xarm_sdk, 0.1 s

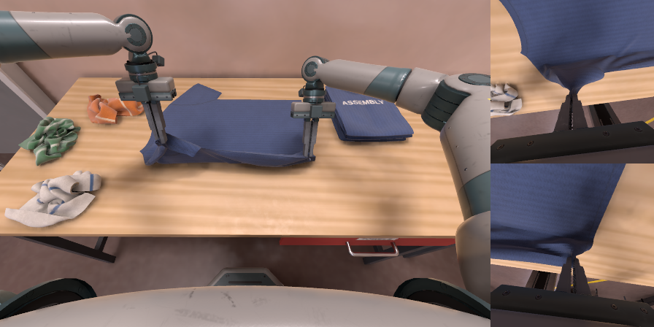R 550 -216 888, -58 0 -81, 0 -100 0, 5. L 525 249 988, -34 0 -94, 0 -100 0, 3. Base. Head 0 55. Camera 129 0 1429, 57 0 -82, 0 -100 0
right.set_servo_cartesian([549.6, -215.9, 887.6, 180.0, 35.7, 0.2])
right.set_gripper_position(36)
left.set_servo_cartesian([524.8, 248.7, 988.2, 180.0, 20.1, 0.2])
left.set_gripper_position(23)
base.move(0.0, 0.0, 0.0)
head.move(-0.1, 55.0)

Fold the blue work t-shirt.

right.set_servo_cartesian([563.7, -216.3, 888.3, 180.0, 37.0, 0.2])
right.set_gripper_position(47)
left.set_servo_cartesian([564.8, 248.1, 993.3, 180.2, 22.2, 0.3])
left.set_gripper_position(4)
base.move(-0.2, 0.1, 0.0)
head.move(0.1, 55.0)
